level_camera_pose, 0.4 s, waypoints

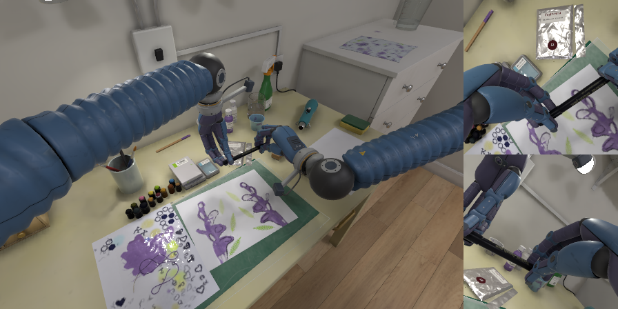R 81 438 499, -40 70 59, -23 -70 68, 6, tips 11 36 144, 23 56 143, 6 58 144, -11 52 138. L -12 433 451, 38 80 -47, 45 -60 -66, 8, tips 12 -33 144, 24 -55 143, 6 -57 143, -11 -49 137. Camera 1313, -1 68 73, 100 1 0
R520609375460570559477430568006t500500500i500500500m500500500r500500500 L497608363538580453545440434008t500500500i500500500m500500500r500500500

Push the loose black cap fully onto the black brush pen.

R520609375460570559477430568010t500498500i500502500m499502500r500502500 L497608363538580453545440434000t502475497i496517493m500510495r500500501
